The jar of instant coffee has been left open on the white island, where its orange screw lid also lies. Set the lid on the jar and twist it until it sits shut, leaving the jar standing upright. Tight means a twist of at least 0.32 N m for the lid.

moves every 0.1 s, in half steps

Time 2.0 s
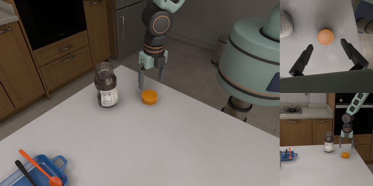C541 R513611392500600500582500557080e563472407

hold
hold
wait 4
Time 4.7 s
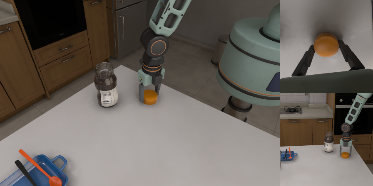C541 R512628391500600500582500557064e556484405

R488422496502494502500
R478400496504490504500
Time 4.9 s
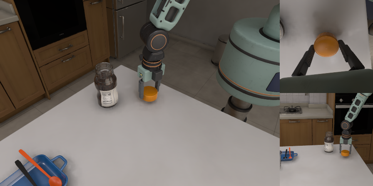C541 R512621391500600500582500558064e558480406

R466386495508486506500
R458378493510484508500e550438485
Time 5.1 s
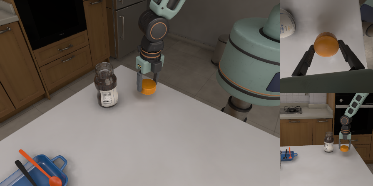C541 R509612390498600502579500561064e562474406

R450378491510482508500e548446485
R444380487510480508500e542456489
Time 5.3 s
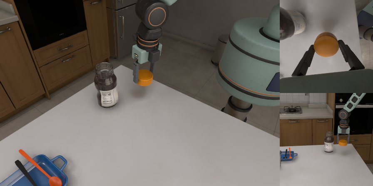C541 R505600390495600505576500565064e567469404

R430392485512478510500
R414408481512476512500
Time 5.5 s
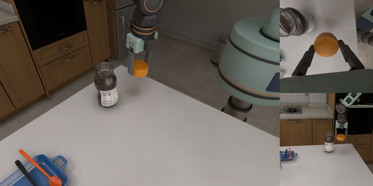C541 R499590388492599508571500570064e570466404

R400440476512476514500
R394472474510476514500
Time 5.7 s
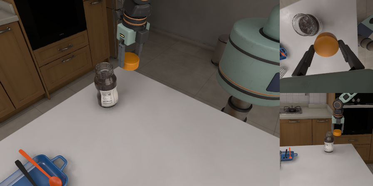C541 R490583386487599511566500575064e569467402

R410496477508480512500
R434504483506486508500
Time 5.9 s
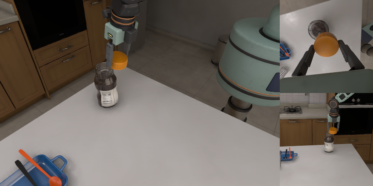C541 R481583384483598513560500580064e566471401

R464504491
hold
